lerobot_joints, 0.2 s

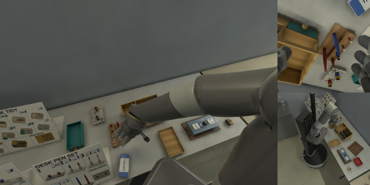R joints -16 22 61 138 -50 27 -65, 162 391 181, 0 22 -98, -99 16 4, 118, tips 0 -72 176, 30 69 178, 0 69 178, -30 69 178. Torso joints 775. Base. Head 38 53. Camera -2 202 876, 47 37 -80, 61 -79 0
{"j1.pos": -16.2, "j2.pos": 22.3, "j3.pos": 61.4, "j4.pos": 138.5, "j5.pos": -49.7, "j6.pos": 27.5, "j7.pos": -65.2, "grip.pos": 77, "thumb_x.pos": 0.0, "thumb_y.pos": -72.0, "thumb_z.pos": 176.1, "index_x.pos": 30.3, "index_y.pos": 69.4, "index_z.pos": 178.0, "middle_x.pos": 0.0, "middle_y.pos": 69.1, "middle_z.pos": 178.0, "ring_x.pos": -30.3, "ring_y.pos": 68.9, "ring_z.pos": 178.0, "t1.pos": 775.0, "forward.pos": 0.0, "left.pos": 0.0, "turn_left.pos": 0.0, "pan.pos": 37.9, "tilt.pos": 53.0}

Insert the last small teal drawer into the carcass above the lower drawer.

{"j1.pos": -21.2, "j2.pos": 25.5, "j3.pos": 61.5, "j4.pos": 129.8, "j5.pos": -48.5, "j6.pos": 38.3, "j7.pos": -67.4, "grip.pos": 78, "thumb_x.pos": 0.0, "thumb_y.pos": -72.3, "thumb_z.pos": 176.0, "index_x.pos": 30.3, "index_y.pos": 69.2, "index_z.pos": 177.9, "middle_x.pos": 0.0, "middle_y.pos": 69.5, "middle_z.pos": 177.9, "ring_x.pos": -30.3, "ring_y.pos": 69.3, "ring_z.pos": 178.0, "t1.pos": 774.9, "forward.pos": 0.1, "left.pos": 0.0, "turn_left.pos": 0.0, "pan.pos": 38.0, "tilt.pos": 53.0}
